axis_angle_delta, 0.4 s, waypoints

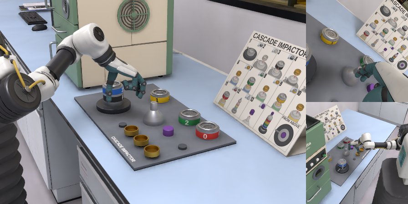R 355 -383 116, 0 0 -100, 84 -55 0, 84, tips 15 -3 125, 24 96 125, 6 96 126, -10 40 66, -21 39 59. Base. Camera -551 -1095 581, 77 51 -39, 56 -83 0

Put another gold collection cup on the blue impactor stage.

position: -4.2 -5.5 -6.2; rotation: 0.02 -0.02 -1.00 11.8; gripper: 8.4; thumb: 0.0 0.0 0.0; index: 0.0 0.0 0.0; middle: 0.0 0.1 0.0; ring: 0.0 0.0 0.0; little: 0.0 0.0 0.0
base: 0.0 0.0 0.0
